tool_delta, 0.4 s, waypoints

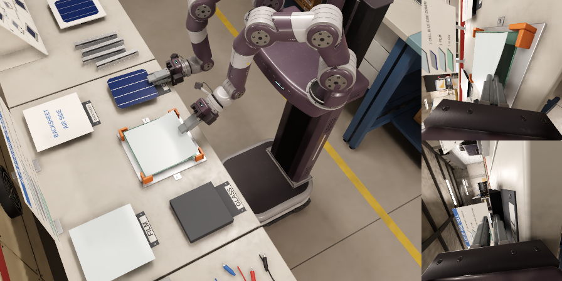R -168 1157 1040, -90 7 -44, 6 100 3, 13. L -37 1134 803, -74 53 -41, 46 85 26, 2. Base. Camera 1189, 4 83 56, 100 -5 0

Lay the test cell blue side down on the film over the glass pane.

R500500503500500500500 L501499500500500500498 B500500500
